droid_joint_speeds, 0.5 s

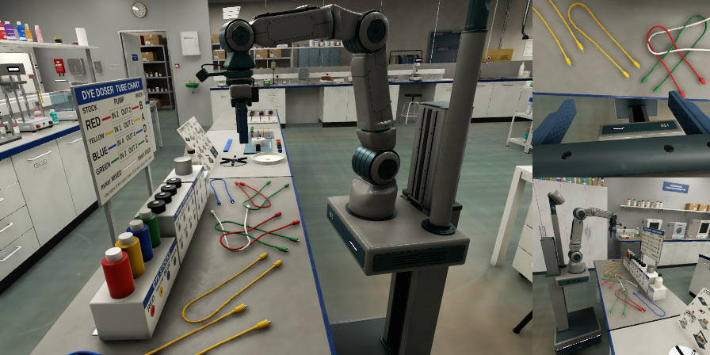R joints -11 6 2 92 0 82 13, 478 94 426, 0 0 -100, 0 -100 0, 110. Torso joints 553. Base. Camera 520 882 599, -12 -93 -35, -99 14 -3

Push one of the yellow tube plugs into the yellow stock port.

[0.01, 0.00, 0.00, 0.00, 0.00, 0.00, -0.01, 0.00, 0.000, 0.025, 0.001, 0.173]
